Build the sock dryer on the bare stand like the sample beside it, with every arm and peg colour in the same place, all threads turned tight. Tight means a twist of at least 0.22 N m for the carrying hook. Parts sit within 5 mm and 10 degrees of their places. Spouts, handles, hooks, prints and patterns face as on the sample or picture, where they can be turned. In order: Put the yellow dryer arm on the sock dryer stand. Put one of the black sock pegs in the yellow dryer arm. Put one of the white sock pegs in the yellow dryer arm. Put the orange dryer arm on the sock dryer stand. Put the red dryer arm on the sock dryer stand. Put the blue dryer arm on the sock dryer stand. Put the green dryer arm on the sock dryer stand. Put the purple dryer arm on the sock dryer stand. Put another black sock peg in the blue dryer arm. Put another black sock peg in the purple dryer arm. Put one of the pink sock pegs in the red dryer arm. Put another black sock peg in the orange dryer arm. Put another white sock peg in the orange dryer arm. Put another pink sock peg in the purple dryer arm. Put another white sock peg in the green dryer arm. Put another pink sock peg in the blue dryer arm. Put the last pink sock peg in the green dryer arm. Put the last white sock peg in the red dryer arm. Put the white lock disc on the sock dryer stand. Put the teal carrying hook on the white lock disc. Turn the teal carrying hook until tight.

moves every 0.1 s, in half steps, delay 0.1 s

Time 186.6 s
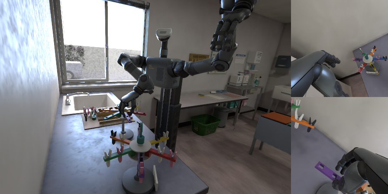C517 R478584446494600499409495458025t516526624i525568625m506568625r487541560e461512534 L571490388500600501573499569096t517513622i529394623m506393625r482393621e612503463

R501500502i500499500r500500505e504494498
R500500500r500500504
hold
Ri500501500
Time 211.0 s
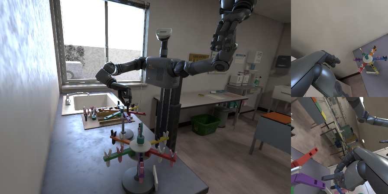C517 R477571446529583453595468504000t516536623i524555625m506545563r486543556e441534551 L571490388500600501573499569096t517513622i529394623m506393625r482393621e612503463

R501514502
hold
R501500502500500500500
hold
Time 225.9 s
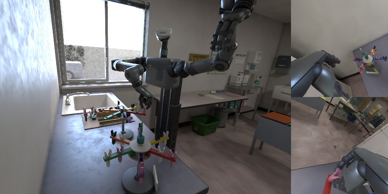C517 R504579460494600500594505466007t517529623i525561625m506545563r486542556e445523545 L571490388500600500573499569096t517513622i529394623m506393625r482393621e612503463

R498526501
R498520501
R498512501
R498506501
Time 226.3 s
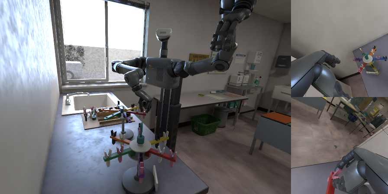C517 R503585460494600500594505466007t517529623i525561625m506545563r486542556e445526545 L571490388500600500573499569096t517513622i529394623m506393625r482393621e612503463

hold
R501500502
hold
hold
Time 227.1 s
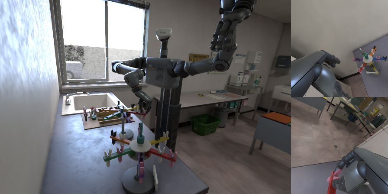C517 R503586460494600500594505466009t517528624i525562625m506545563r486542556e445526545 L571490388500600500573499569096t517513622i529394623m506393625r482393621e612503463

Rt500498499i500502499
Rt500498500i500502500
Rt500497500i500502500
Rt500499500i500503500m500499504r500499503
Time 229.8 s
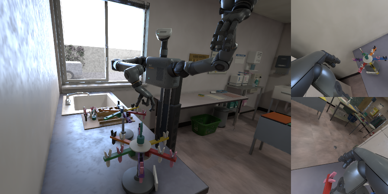C517 R503579460495600500594505466092t516490623i529602625m506596625r487540566e445523545 L571490388500600500573499569096t517513622i529394623m506393625r482393621e612503463

hold
R498496501t500503501i500497501m500496500
R491480505500502500500t500508501i499490501m500488500
R476464510500506500500t500511501i499489501m500487500
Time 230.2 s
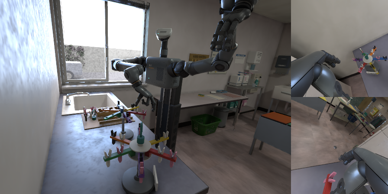C517 R503578460495600501594505466096t516489622i529604624m506603624r487540566e445523545 L571490388500600500573499569096t517513622i529394623m506393625r482393621e612503463

R450470521498508501500t500511501i499489500m500487500
R427484533498510501500t500512500i499489499m500488500
R405490542498512501500t500513500i499489500m500488500e448490565
R392492544496514502500t500512500i499488500m500488500e449488576
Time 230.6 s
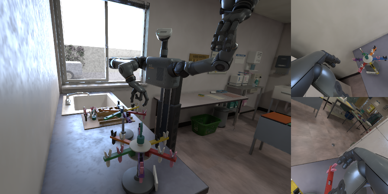C517 R491573466494600500591506459067t517503624i527588625m506586624r487540566e438520552 L572490388500600501573499569096t517513622i529394623m506393625r482393621e612503463

R389498546496514502500t500512500i499487500m500488500e455496579
R389504547498514501500t500511500i499488500m500488500e461500578
R389512547498514501500t500510500i499488500m500490500e468502577
R391516547496512502500t500509500i500495500m500495500
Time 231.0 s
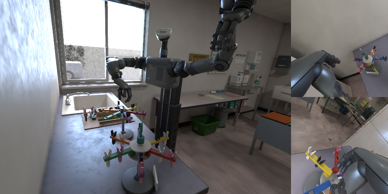C517 R466573476493600497586505449038t517518624i526573625m506571624r487540566e427519570 L571490388500600501573499569096t517513622i529394623m506393625r482393621e612503463

R393524546496514502500t500508500i500495500m500497500
R393532546499514503500t500501500m500498500
R395538545499514503500t501500500e491508556
R394542543496514502500t500501500e493506553
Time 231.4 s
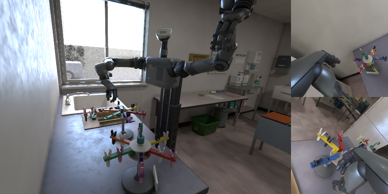C517 R442579486491600496580505441025t517525624i525567625m506566624r487540566e423521586 L571490388500600500573499569096t517513622i529394623m506393625r482393621e612503463

R396546542496514502500t501507499i500497499m500498499r500500499
R397548544496514502500t500502500i500499500m500501500r500500501
R398546543496514500500t500503500i500499500m500499500r500499500
R397546544496514500500t499499500i500501500m500501500r500500501
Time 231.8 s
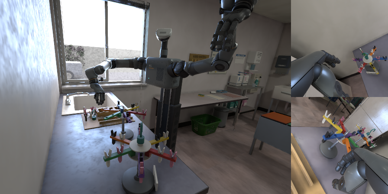C517 R419589496490599494573503432021t517528623i525565624m506566624r487540567e422524596 L571490388500600501573499569096t517513622i529394623m506393625r482393621e612503463

R402546541496514502500i500501500e501514515
R407546538496512502500t500499500m500501500
R426544531496510502500
R445546524498510501500
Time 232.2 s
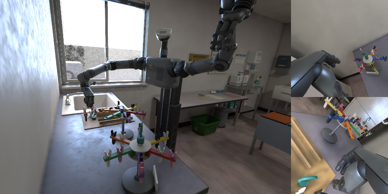C517 R398599505489599492566501425022t517527623i525566624m506566624r487540567e422529600 L571490388500600500573499569096t517513622i529394623m506393625r482393621e612503463

R470542511498506501500
R489540505
R498524501501502502500
hold
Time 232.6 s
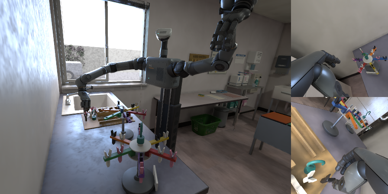C517 R392608507489599492564501423022t517527623i525566625m506566624r487540567e423534599 L571490388500600500573499569096t517513622i529394623m506393625r482393621e612503463

hold
hold
hold
hold
R501510502497502499500
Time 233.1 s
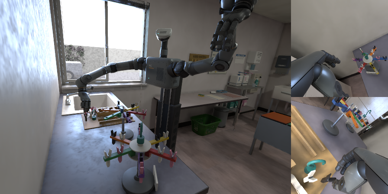C517 R392608507488599492563501423022t517527623i525566625m506566624r487540567e423534599 L571490388500600500573499569096t517513622i529394623m506393625r482393621e612503463

R499524503
R499532503
R500534500
R502530499
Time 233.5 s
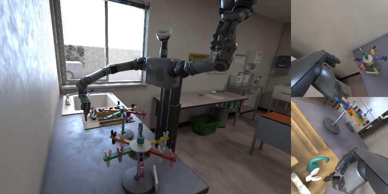C517 R392614507488599491563500422022t517527623i525566625m506566624r487540567e423537599 L571490388500600500573499569096t517513622i529394623m506393625r482393621e612503463

R500522500
R500512500e500498496
hold
hold
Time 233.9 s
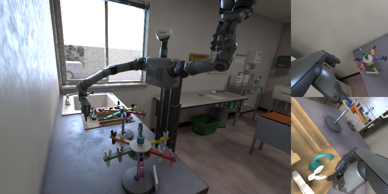C517 R392618507488599491563500422022t517527623i525566625m506566624r487540567e424539597 L571490388500600501573499569096t517513622i529394623m506393625r482393621e612503463

hold
Rt500502500i500498500m500498500
Rt500505500i500496500m500496500
Ri500495500
Rt500504500i500495500m500496500
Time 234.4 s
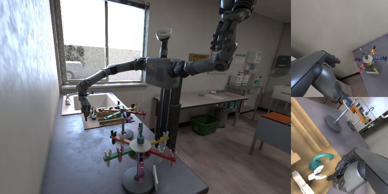C517 R392618507488599491563500422017t517530623i525563625m506564624r487540567e424538597 L571490388500600500573499569096t517513622i529394623m506393625r482393621e612503463

Rt500504500i500495500m500496500
Rt500504500i500495500m500496500
Rt500504500i500495500m500496500
Rt500502500i500495500m500496500
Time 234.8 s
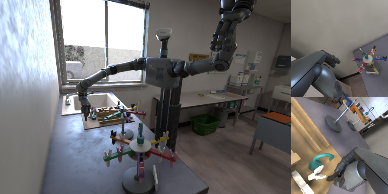C517 R392618507488599491563500422008t517534624i524558625m506559624r487540567e424538597 L571490388500600500573499569096t517513622i529394623m506393625r482393621e612503463

Rt500499500i500500499m500498500
Rt500505498i500497498m500499499r500500499
Rt501511496i500496498m500498498r500500497
Rt501514496i500494499m500497498
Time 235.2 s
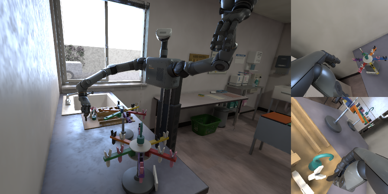C517 R392618507488599491563500422006t517534623i524557624m506558624r487540567e424538597 L571490388500600500573499569096t517513622i529394623m506393625r482393621e612503463

Rm500496498r500500497
R500498500t502511497i499493498r500500497
R500494500r500500497
R500474500r500500497
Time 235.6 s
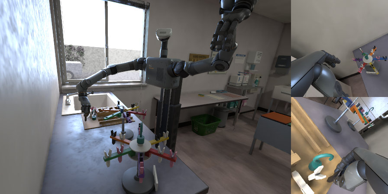C517 R392617507488599491563500422005t517536623i524557625m506558624r487540563e424538597 L571490388500600500573499569096t517513622i529394623m506393625r482393621e612503463

R501452502500502500500
R503430501500506500500r500500497
R510418493499512498500
R534418469499522498500
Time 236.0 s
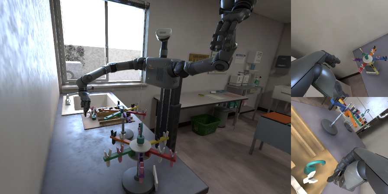C517 R392606507488599491560500420005t517536623i524557625m506558624r487540559e423534601 L571490388500600501573499569096t517513622i529394623m506393625r482393621e612503463

R563430448501534497500r500501498e495452507
R580436432501540497500e495450496
R583442429501540497500
R586446427501540497500r500502499
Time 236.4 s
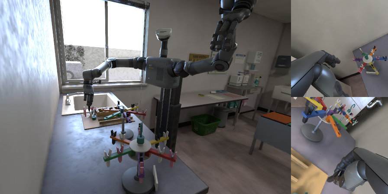C517 R406590495487599495537500407005t517536623i524557625m506558624r487541557e422524603 L571490388500600500573499569096t517513622i529394623m506393625r482393621e612503463

R584446428500540496500
R582446431500540496500
R575450435501538497500
R568456443501534497500
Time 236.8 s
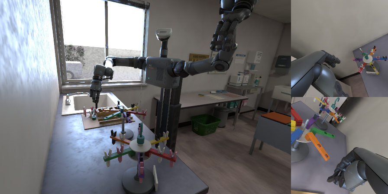C517 R424579480488599500509501400005t517536623i524557625m506558624r486543556e422519594 L571490388501600500573499569096t517513622i529394623m506393625r482393621e612503463

R556464451499528498500
R539484467499520498500e509492460
R522502482500512500500e506498472
R510506493500506500500
